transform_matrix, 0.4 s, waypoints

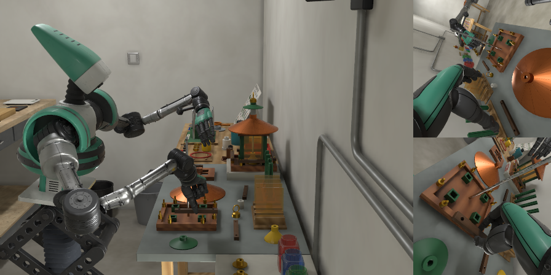R 467 -132 89, 26 0 -97, -1 100 -1, 4, tips 15 33 124, 16 60 125, 6 44 66, -10 42 59, -22 41 53. L 497 294 206, 42 -21 -88, 21 97 -12, 96, tips 15 12 123, 21 -106 124, 4 -106 125, -13 -107 122, -28 -104 102. Base. Camera 573 -1692 700, -4 97 -23, 100 4 -1
right matrix: -0.965 -0.006 0.261 0.467 -0.008 1.000 -0.004 -0.132 -0.261 -0.006 -0.965 0.089; gripper: 0.004; thumb: 0.015 0.033 0.124; index: 0.016 0.060 0.125; middle: 0.006 0.044 0.066; ring: -0.010 0.042 0.059; little: -0.022 0.041 0.053
left matrix: -0.883 0.215 0.418 0.497 0.138 0.969 -0.206 0.294 -0.450 -0.124 -0.885 0.206; gripper: 0.096; thumb: 0.015 0.012 0.123; index: 0.021 -0.106 0.124; middle: 0.004 -0.106 0.125; ring: -0.013 -0.107 0.122; little: -0.028 -0.104 0.102
base: 0.000 0.000 0.000

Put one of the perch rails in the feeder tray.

right matrix: -0.967 -0.005 0.255 0.430 -0.006 1.000 -0.002 -0.105 -0.255 -0.004 -0.967 0.080; gripper: 0.000; thumb: 0.015 0.038 0.123; index: 0.016 0.055 0.125; middle: 0.006 0.045 0.065; ring: -0.010 0.042 0.057; little: -0.021 0.041 0.052
left matrix: -0.882 0.215 0.419 0.497 0.138 0.969 -0.206 0.294 -0.450 -0.124 -0.885 0.206
